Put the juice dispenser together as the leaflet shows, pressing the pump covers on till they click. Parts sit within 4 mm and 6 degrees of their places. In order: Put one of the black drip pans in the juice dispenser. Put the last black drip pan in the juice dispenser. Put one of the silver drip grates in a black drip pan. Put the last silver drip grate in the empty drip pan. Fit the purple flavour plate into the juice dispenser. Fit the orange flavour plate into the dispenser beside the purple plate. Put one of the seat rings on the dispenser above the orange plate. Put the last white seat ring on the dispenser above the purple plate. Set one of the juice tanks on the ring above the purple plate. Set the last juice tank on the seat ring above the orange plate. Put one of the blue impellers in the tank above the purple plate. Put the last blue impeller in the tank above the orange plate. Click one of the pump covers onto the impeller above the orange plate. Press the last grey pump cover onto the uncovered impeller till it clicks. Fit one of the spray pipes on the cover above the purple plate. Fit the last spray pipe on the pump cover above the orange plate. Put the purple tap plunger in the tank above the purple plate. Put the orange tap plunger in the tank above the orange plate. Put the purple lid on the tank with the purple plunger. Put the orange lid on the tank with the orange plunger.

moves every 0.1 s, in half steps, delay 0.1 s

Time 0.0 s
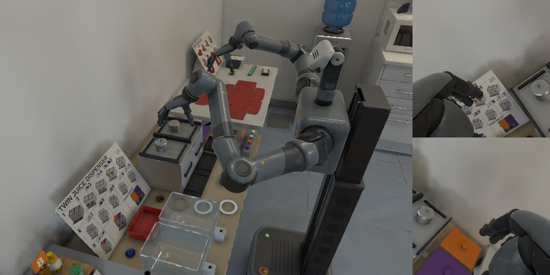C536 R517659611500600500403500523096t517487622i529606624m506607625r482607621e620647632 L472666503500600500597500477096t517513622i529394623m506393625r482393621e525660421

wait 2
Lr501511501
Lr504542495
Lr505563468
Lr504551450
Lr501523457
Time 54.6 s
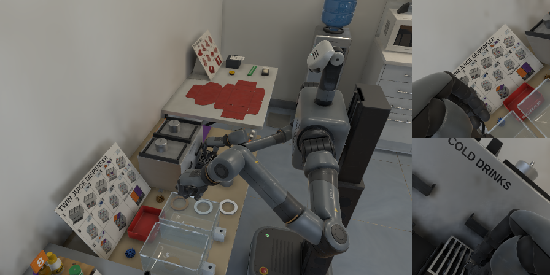C536 R501762570465593508411464527001t517536623i524554625m506554624r486543556e625730590 L489686424492600504592509461017t517470623i525436624m506437625r487460566e586685383

hold
hold
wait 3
R502500498
hold
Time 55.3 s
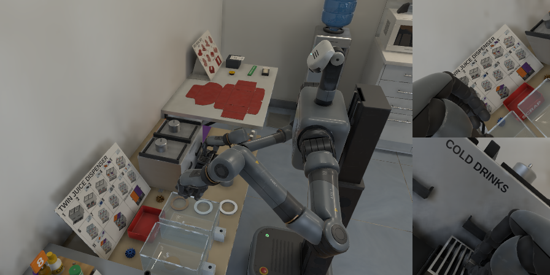C536 R501762570465593508411464527001t517536623i524554625m506554624r486543556e625730590 L489686424492600504592509461017t517470623i525436624m506437625r487460566e586685383

hold
R500498500
hold
R502496500498498502500
R508494501497496505500
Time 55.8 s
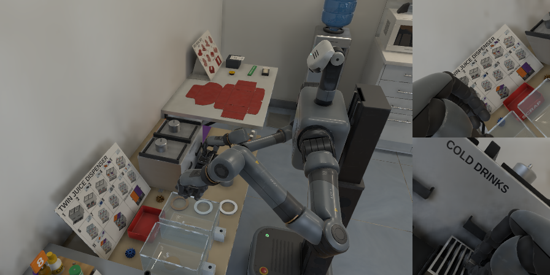C536 R501762570464593508411464527001t517536623i524554625m506554624r486543556e625730589 L489686424492600504592509461017t517470623i525436624m506437625r487460566e586685383

R510498501497496505500
R506506501
R502516502
R500522500
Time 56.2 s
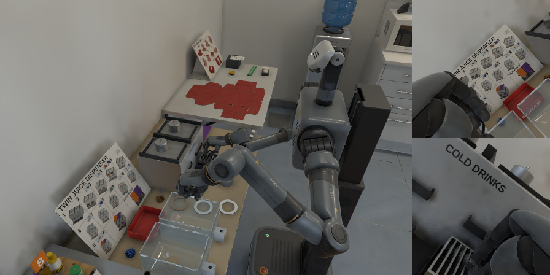C536 R503762570462592505411462525001t517536623i524554625m506554624r486543556e628730590 L489686424492600504592509461017t517470623i525436624m506437625r487460566e586685383

R498522500
R498518500
R496516501
R492516503
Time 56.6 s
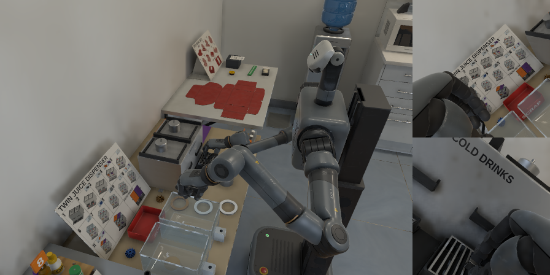C536 R502767570462592505411462525001t517536623i524554625m506554624r486543556e628731589 L489686424492600504592509461017t517470623i525436624m506437625r487460566e586685383

R494512503
R496510503e497498505
hold
hold
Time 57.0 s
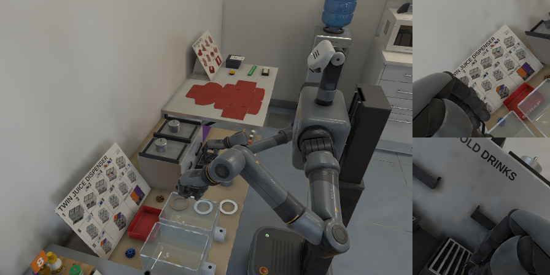C536 R501768570462592505411462525001t518537623i524555626m506555625r486543556e627730589 L489686424492600504592509461017t517470623i525436624m506437625r487460566e586685383

hold
R500506500t501506498i499494498m500496498
Rt500499500i500499500m500499500
Ri500501500m500501500
R500504500t500498500i500501499m500501499
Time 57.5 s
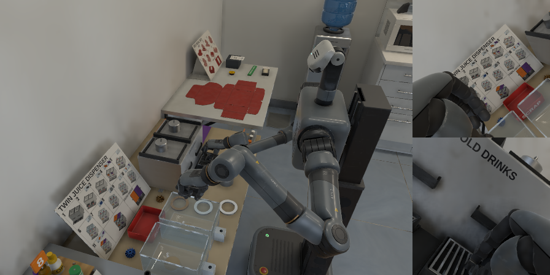C536 R501768570462592505411462525003t518537623i524556626m506556626r486543556e627730589 L489686424492600504592509461017t517470623i525436624m506437625r487460566e586685383

Rt500497500i500501499m500502499
Rt500496500i500502499m500502499
Rt500492501i501507499m500505499r500499504
R500498502t499491502m500504500r500499505
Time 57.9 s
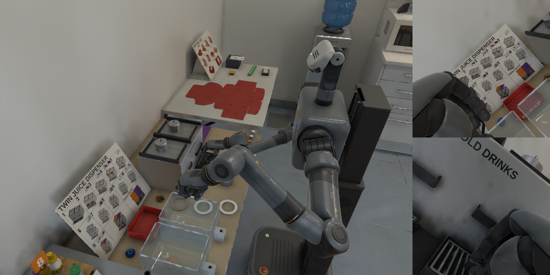C536 R501768570462592505411462525006t518536622i524558625m506559625r486543556e627730589 L489686424492600504592509461017t517470623i525436624m506437625r487460566e586685383

R500486502t499490502i500503500m500502500r500499505
R502472502t499489501i500501500m500502500r500499505
R504460501t499496500m500501500r500499505
R510456502t500502500r500499504
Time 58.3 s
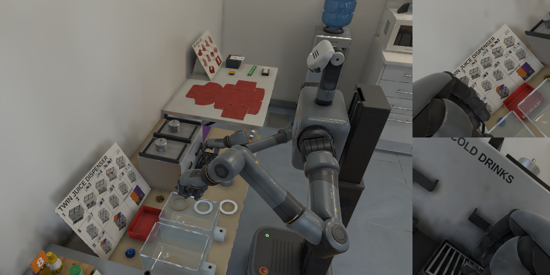C536 R501765570462592505411462526020t517526624i525564625m506562624r487541562e627730590 L489686424492600504592509461017t517470623i525436624m506437625r487460566e586685383

R528460510t500506500
R545466520i500499500
R562476535e561470531
R572484552500500498500
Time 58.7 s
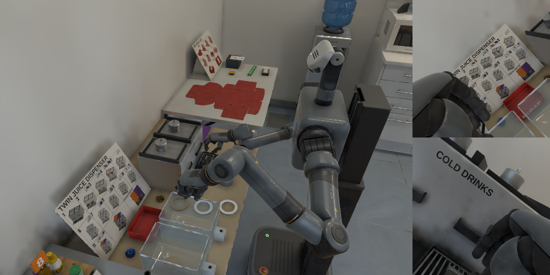C536 R509756574462592505411462526017t517530624i525563625m506563624r487540566e636726595 L489686424492600504592509461017t517470623i525436624m506437625r487460566e586685383

R576490564499502492500
R577496569498502486500
R579498567497504480500
R580498559498504474500e549424547
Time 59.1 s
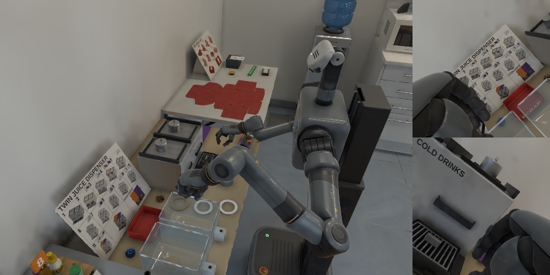C536 R524754586467594504409467527016t517531624i525563625m506563624r487540566e649717602 L489686424492600504592509461017t517470623i525436624m506437625r487460566e586685383

R576502549498504472500e539424547
R571506540496504474500e531432534
R555506530497504478500
R539506520498504484500
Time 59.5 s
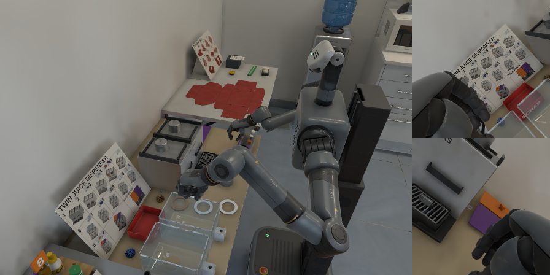C536 R543755598488599502406488530016t517531624i525563625m506563624r487540566e660698611 L489686424492600504592509461017t517470623i525436624m506437625r487460566e586685383

R520504511499502490500
R507502503
hold
hold
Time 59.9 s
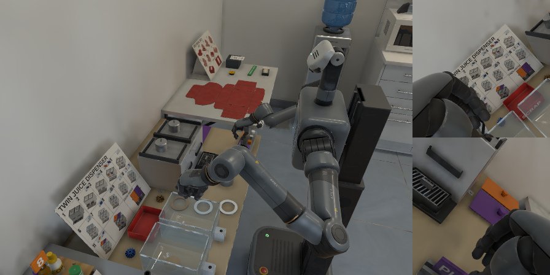C536 R547755600494600501405494532016t517531624i525563625m506563624r487540566e661695612 L489686424492600504592509461017t517470623i525436624m506437625r487460566e586685383

R500514500
R500528502
R498534502
R498534500t500502500i500497500m500497500
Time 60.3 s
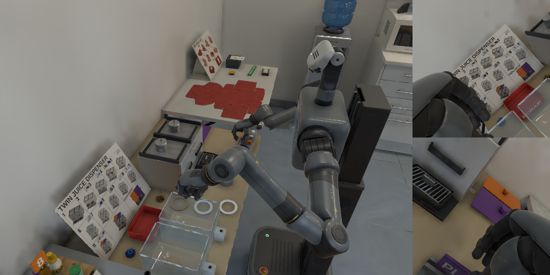C536 R548759600494600501405494532016t517531624i525563625m506563624r487540566e660697611 L489686424492600504592509461017t517470623i525436624m506437625r487460566e586685383

R500532500t500505500i500495500m500495500
R502524500i500495500m500495500
R502514498t500505500i499495500m500495500
R500504500t500504500i499495500m500495500
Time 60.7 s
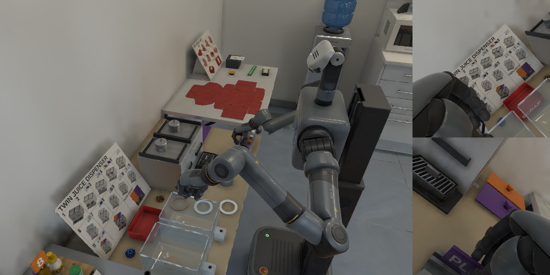C536 R547766600494600501405494532007t517535624i524558625m506558625r487540566e660701609 L489686424492600504592509461017t517470623i525436624m506437625r487460566e586685383

Rt500504500i499494500m500495500
Rt500501500i500498500m500499500
R500500500t501506498i500497499m500498499r500500499
Rt501511496i500496498m500497498r500500497
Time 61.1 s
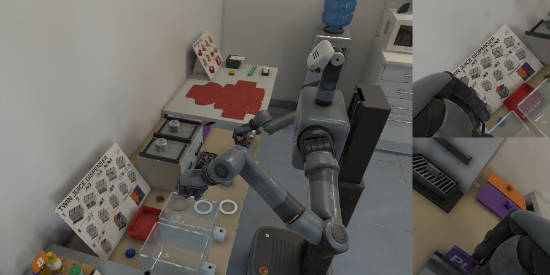C536 R547766600494600501405494532002t517536624i524555625m506555625r487540566e660701609 L489686424492600504592509461017t517470623i525436624m506437625r487460566e586685383

R500492500t502514495i500494497m500495497
R500476500r500500497
R500466500i499492497m500493497r500500497
R500466500r500500497e502478514
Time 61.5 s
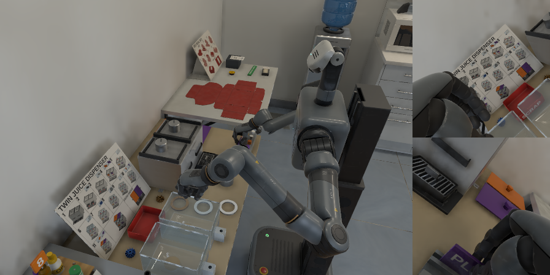C536 R547763600494600502405494532000t517539623i524555625m506555624r487540563e660700610 L489686424492600504592509461017t517470623i525436624m506437625r487460566e586685383

R500476500r500500497e500482512
R500490500
Rt501513496r500501497
hold
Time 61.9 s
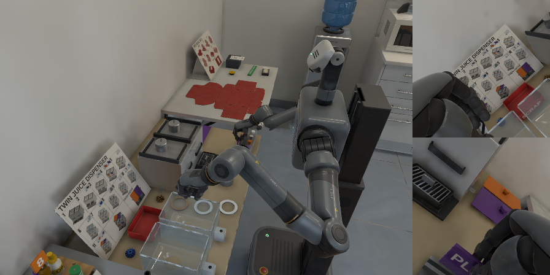C536 R547758600494600501405494532000t517538623i524555625m506554625r487540560e660697612 L489686424492600504592509461017t517470623i525436624m506437625r487460566e586685383

hold
R486492490503500506500r500501499
R469484480508498511500
R453478469511498517500
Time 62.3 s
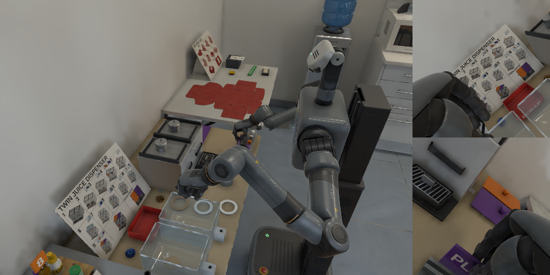C536 R546758599492600502405492532000t517538623i524555625m506554625r487541557e660698611 L489686424492600504592509461017t517470623i525436624m506437625r487460566e586685383

R441474458511500521500
R434472449512500525500
R431470444514498526500
R428470440514498528500
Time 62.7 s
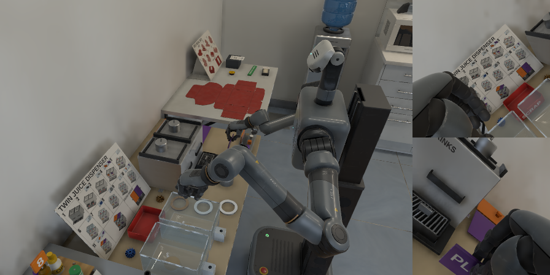C536 R533752591478597511408475529000t517538624i524555625m506554625r487542557e653710606 L489686424492600504592509461017t517470623i525436624m506437625r487460566e586685383

R429472442514498528500e442556464
R427472446514498528500e439546469
R426470452514498528500
R431472458514498526500
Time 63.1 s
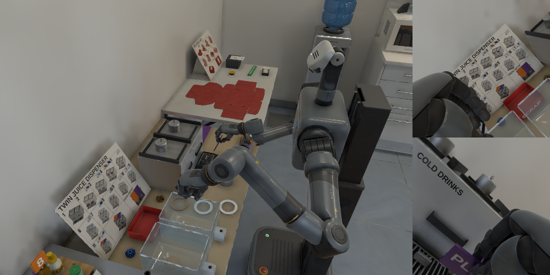C536 R516745578458588521415453524000t517538624i524555625m506554625r487542557e640723598 L489686424492600504592509461017t517470623i525436624m506437625r487460566e586685383

R438478465511498523500
R450488475509498517500
R463496483506498511500
R483502492
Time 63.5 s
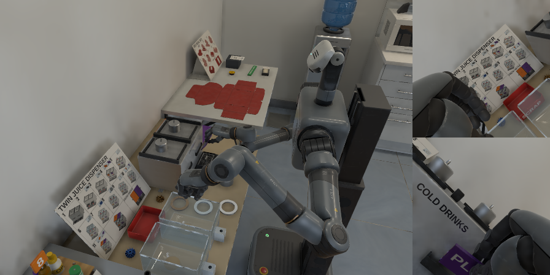C536 R502740571444577529424438518000t517538624i524555625m506554625r487542557e628729591 L489686424492600504592509461017t517470623i525436624m506437625r487460566e586685383

hold
hold
hold
R492504503
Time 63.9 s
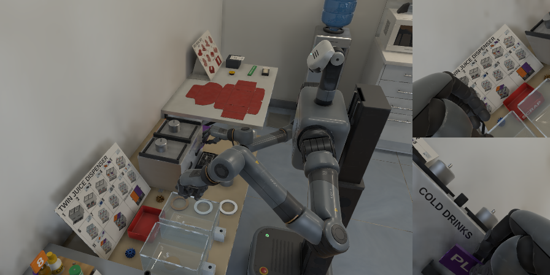C536 R500740570442576529425436517000t517538624i524555625m506554625r487542557e626730590 L489686424492600504592509461017t517470623i525436624m506437625r487460566e586685383

R485510506498502498500
R486514504497502496500
R492516501
R495510497
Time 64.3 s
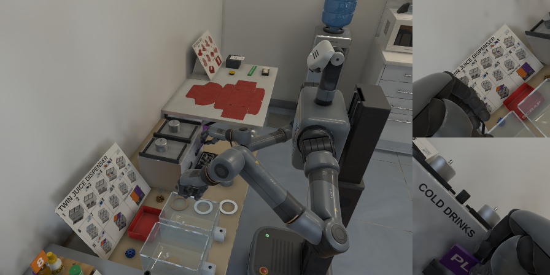C536 R497742571443577529424437518000t517538624i524555625m506554625r487542557e624730590 L489686424492600504592509461017t517470623i525436624m506437625r487460566e586685383

R497504494
R497504496498498500500
R498504500494496503500
R499506506490494503500
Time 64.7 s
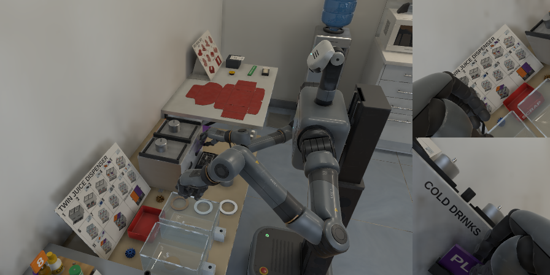C536 R497744570443577528424437518000t516538623i524554625m506554625r487542557e624731589 L489686424492600504592509461017t517470623i525436624m506437625r487460566e586685383

R499508510488492504500
R501508510490492503500
R501506508492494501500
R501502504496498501500e504494512
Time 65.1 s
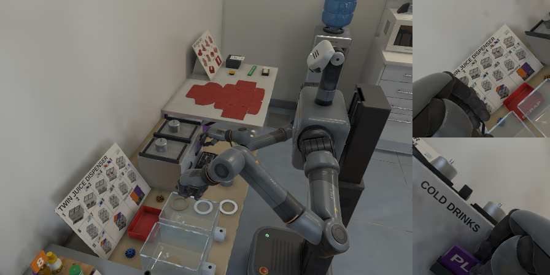C536 R497746571440578519425437519000t516538623i524554625m506554625r487542557e626729592 L489686424492600504592509461017t517470623i525436624m506437625r487460566e586685383

hold
R500502502
hold
Rt502510497i500494498m500495498
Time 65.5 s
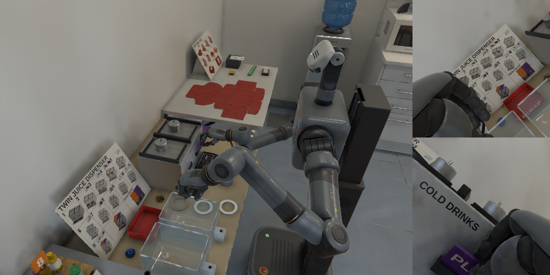C536 R497746572439578517425437519000t517538623i524555625m506554625r487542557e627729593 L489686424492600504592509461017t517470623i525436624m506437625r487460566e586685383

Rt501503499i500498499m500498499
R498500502t500499500i500501500m500501500
Rt500499500i500501500m500501500
Rt500498500i500502500m500502500
Rt500498500i500502500m500503500
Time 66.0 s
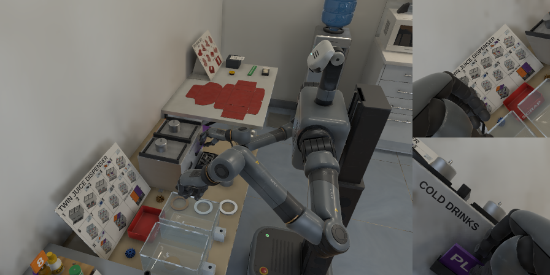C536 R497746572440578517425437519003t517536624i524556625m506556625r487542557e627729593 L489686424492600504592509461017t517470623i525436624m506437625r487460566e586685383

Rt500495500i501505500m500505500r500499501
Rt500497500r500499505
Rr500498506
Rr500499506
